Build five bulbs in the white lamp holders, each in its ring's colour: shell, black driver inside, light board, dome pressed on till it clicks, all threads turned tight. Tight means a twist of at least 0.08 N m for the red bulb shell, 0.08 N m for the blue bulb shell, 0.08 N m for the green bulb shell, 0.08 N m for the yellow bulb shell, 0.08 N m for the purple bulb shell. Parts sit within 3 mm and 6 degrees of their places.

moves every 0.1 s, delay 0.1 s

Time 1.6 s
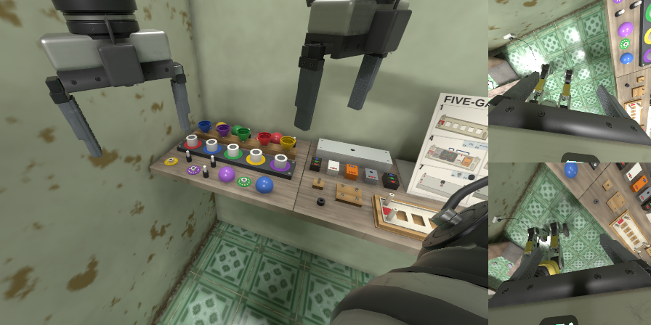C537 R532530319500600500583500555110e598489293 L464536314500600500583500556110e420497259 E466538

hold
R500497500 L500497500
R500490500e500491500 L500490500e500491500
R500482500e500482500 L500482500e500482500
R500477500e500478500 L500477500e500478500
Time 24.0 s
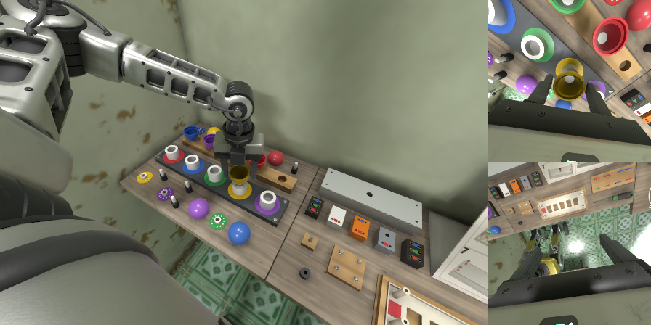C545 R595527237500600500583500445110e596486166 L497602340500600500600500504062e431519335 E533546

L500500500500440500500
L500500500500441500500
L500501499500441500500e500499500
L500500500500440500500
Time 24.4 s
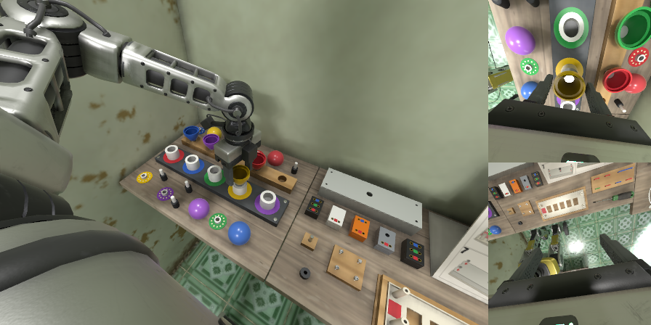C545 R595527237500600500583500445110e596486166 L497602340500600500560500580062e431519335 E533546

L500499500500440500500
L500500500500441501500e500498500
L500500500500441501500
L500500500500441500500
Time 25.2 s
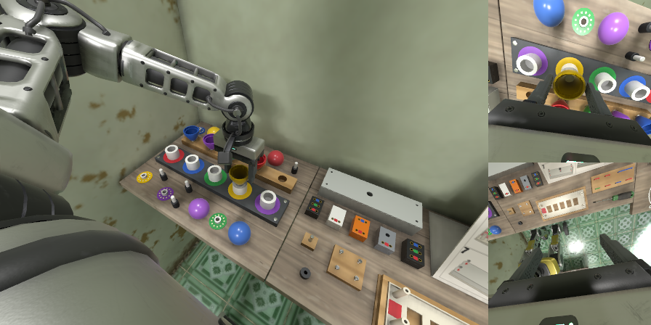C545 R595527237500600500583500445110e596486166 L498601340500600500409500540062e431519335 E533546

L500501500500441501500e502499501
L500500500500441501500
L500500500500449500488
L500500500500490500500
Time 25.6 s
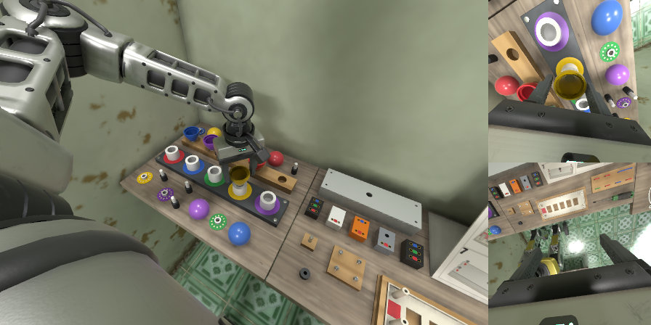C545 R595528237500600500583500445110e596486166 L497602339500600500410500456057e431519335 E533546

L500500500500534500500e502499500
L500500500500555500500
L500500500500559500500
L500500500500560500500e500499500
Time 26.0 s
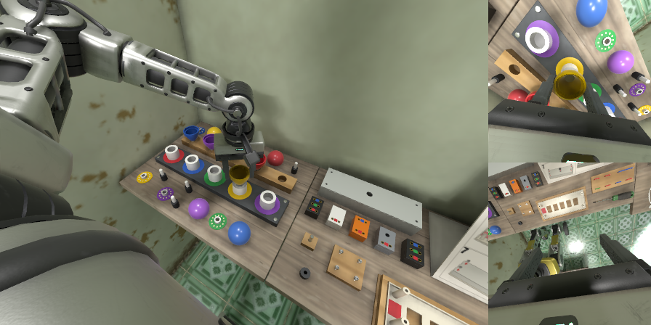C545 R595527237500600500583500445110e596486166 L497602339500600500400500502054e431519335 E533546

L500500500500560500500
L500500500500559500500
L500500500500559500500e500499500
L499500500500559500500
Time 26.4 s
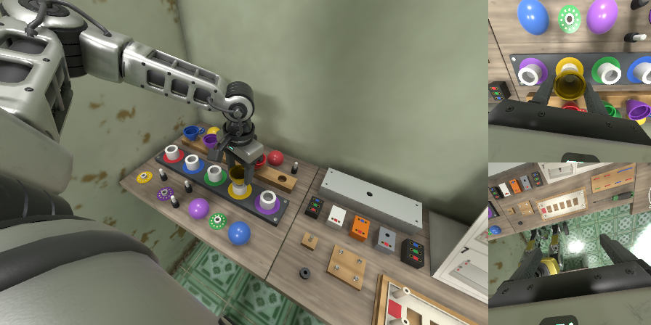C545 R595527237500600500583500445110e596486166 L498602339500600500439500579054e431519335 E533546

L499500500500560500500
L499500500500560500500e501500500
L499500501499559500500
L499500501499559500500
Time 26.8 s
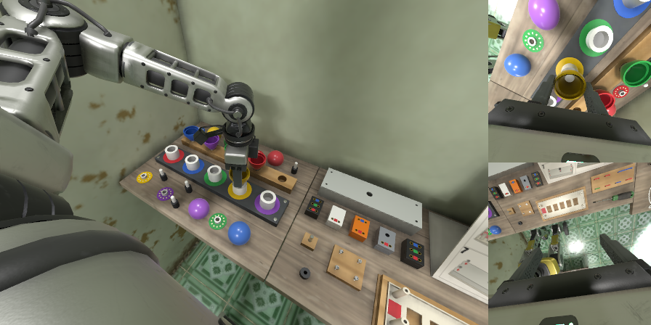C545 R595527237500600500583500445110e596486166 L498602339500600500524500597054e431519335 E533546

L499500501500559500500e501500500
L499500501500559500500
L499500501500559500500
L500500501500560500500e501499500
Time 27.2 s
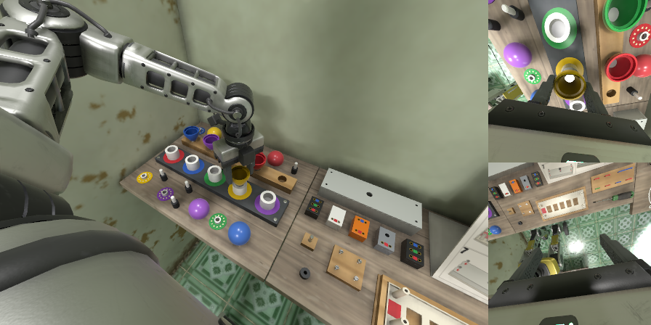C545 R595527237500600500583500445110e596486166 L498602339500600500591500543054e431520335 E533546

L500500501500560500500
L500500501500559500500
L500500501500559500500e500498500
L500500501500559500500
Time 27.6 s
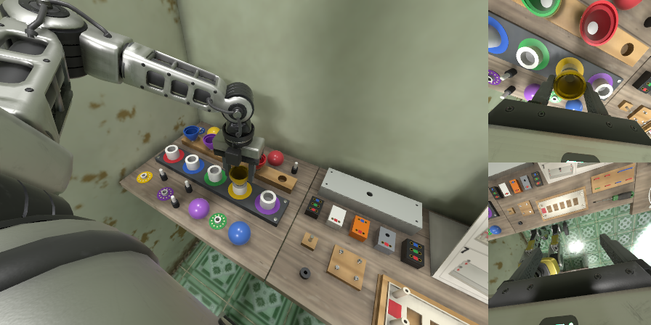C545 R595527237500600500583500445110e596486166 L497602339500600500590500456054e431520335 E533546

L500500501500555500500
L500500501500535500500
L501500501500513500500
hold
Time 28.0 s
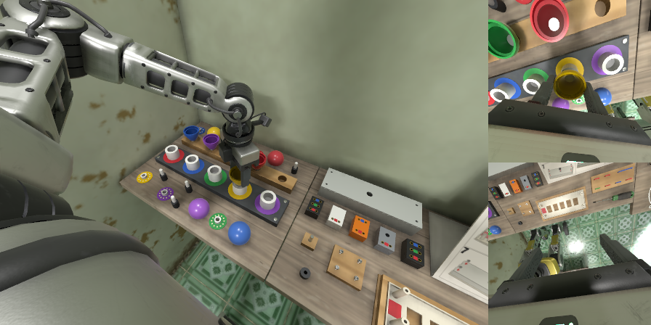C545 R595527237500600500583500445110e596486166 L497602339500600500545500411054e431520335 E533546

hold
L501500501500475500510e500498500
L501500501500450500509
L500500501501440500500
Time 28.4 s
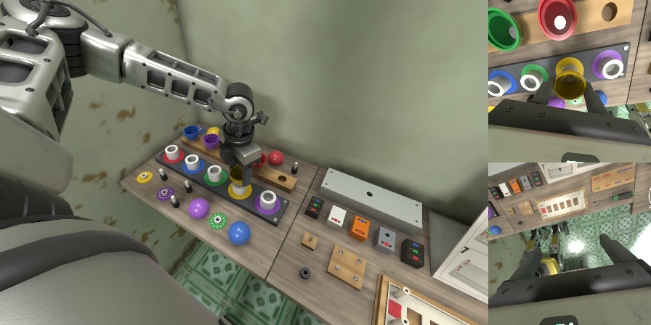C545 R595527237500600500583500445110e596486166 L497602339500600499565500424054e431519335 E533546

L500500501501439500500e501499500
L500501500500439500500
L501500500500440500500
L500500500500441500500e500499500
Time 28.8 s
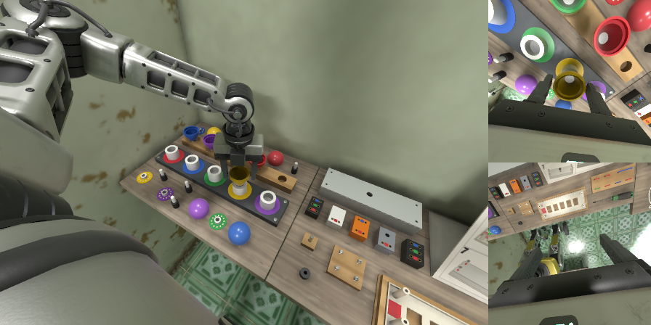C545 R595527237500600500583500445110e596486166 L497602339500600500600500504063e431519335 E533546

L500500500500441500500
L500500500500441500500
L500500500500441500500e501500500
L500500500500440500500
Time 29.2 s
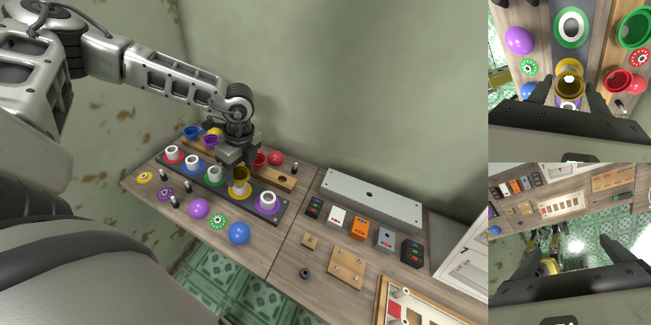C545 R595527237500600500583500445110e596486166 L497602340500600500560500580063e431520335 E533546

L500500499500440500500
L500500500500441500500e501499500
L500500500500441500500
L500500500500441500500
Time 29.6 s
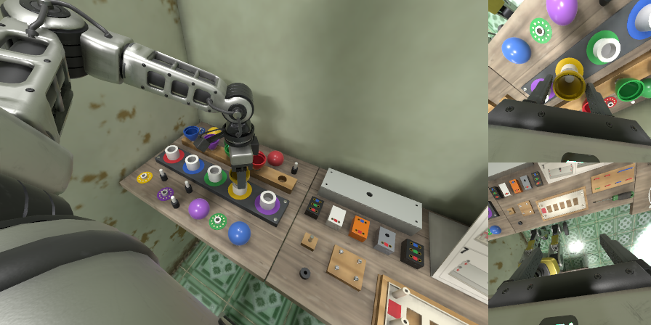C545 R595527237500600500583500445110e596486166 L498602340500600500475500597063e431520335 E533546

L499500500500441501500e501499500
L500500500500440501500
L501500500500440500500
L500500500500441500500e500499500
